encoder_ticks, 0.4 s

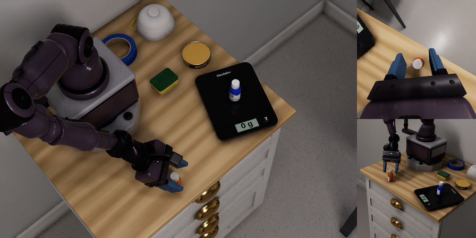R joints 55 55 39 142 -20 -26 127, 314 24 76, 52 42 -74, 63 -78 0, 54. Camera 726 -239 1197, -41 29 -87, 65 76 -6
2668,2679,2493,3661,1819,1754,3492,54

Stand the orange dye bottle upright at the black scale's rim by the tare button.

2661,2673,2491,3661,1826,1753,3491,0
